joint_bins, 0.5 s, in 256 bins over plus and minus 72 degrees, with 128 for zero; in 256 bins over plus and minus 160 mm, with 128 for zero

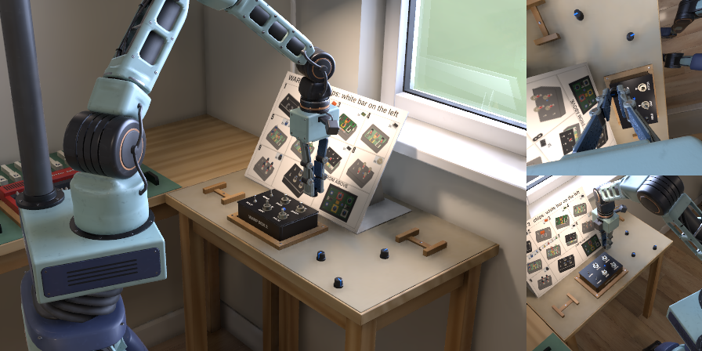R joints -45 41 -33 98 29 48 72, 513 188 921, 2 1 -100, -95 -30 -2, 16. Torso joints 383. Base. Camera -163 -1256 1650, 33 85 -41, 93 -36 0

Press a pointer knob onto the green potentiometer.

124 128 130 133 129 123 130 0 128 128 128 128
